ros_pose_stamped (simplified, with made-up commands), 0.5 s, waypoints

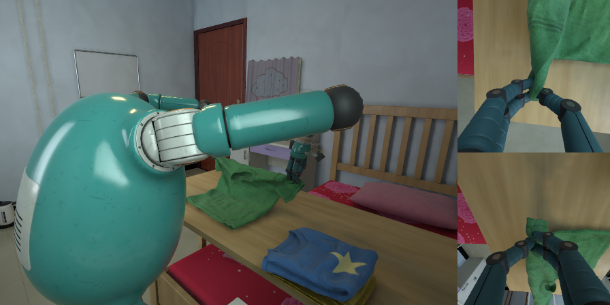R 544 -189 961, 9 21 -97, -100 -3 -10, 0, tips 0 -6 146, 12 4 148, -12 5 147. L 530 246 962, 10 -21 -97, -100 -5 -9, 0, tips 0 7 147, 12 -7 147, -12 -5 147. Base. Camera -234 -667 1273, 66 71 -24, 73 -68 1
right_pose: {position: {x: 0.5443, y: -0.1893, z: 0.9614}, orientation: {x: -0.715, y: 0.689, z: 0.042, w: 0.108}}
right_gripper: {position: 0.0000}
right_thumb: {thumb_x: 0.0000, thumb_y: -0.0065, thumb_z: 0.1462}
right_index: {index_x: 0.0115, index_y: 0.0044, index_z: 0.1476}
right_middle: {middle_x: -0.0115, middle_y: 0.0045, middle_z: 0.1472}
left_pose: {position: {x: 0.5300, y: 0.2461, z: 0.9619}, orientation: {x: 0.715, y: -0.689, z: 0.109, w: 0.044}}
left_gripper: {position: 0.0000}
left_thumb: {thumb_x: 0.0000, thumb_y: 0.0066, thumb_z: 0.1465}
left_index: {index_x: 0.0115, index_y: -0.0069, index_z: 0.1469}
left_middle: {middle_x: -0.0115, middle_y: -0.0047, middle_z: 0.1473}
base: {forward: 0.0000, left: 0.0000, turn_left: 0.000}

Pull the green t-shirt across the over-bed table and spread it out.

right_pose: {position: {x: 0.5991, y: -0.1885, z: 0.8935}, orientation: {x: -0.716, y: 0.693, z: 0.069, w: 0.053}}
right_thumb: {thumb_x: 0.0000, thumb_y: 0.0132, thumb_z: 0.1355}
right_index: {index_x: 0.0115, index_y: -0.0116, index_z: 0.1398}
right_middle: {middle_x: -0.0115, middle_y: -0.0106, middle_z: 0.1401}
left_pose: {position: {x: 0.5841, y: 0.2491, z: 0.8934}, orientation: {x: 0.717, y: -0.691, z: 0.055, w: 0.070}}
left_thumb: {thumb_x: 0.0000, thumb_y: -0.0140, thumb_z: 0.1358}
left_index: {index_x: 0.0115, index_y: 0.0072, index_z: 0.1403}
left_middle: {middle_x: -0.0115, middle_y: 0.0110, middle_z: 0.1395}
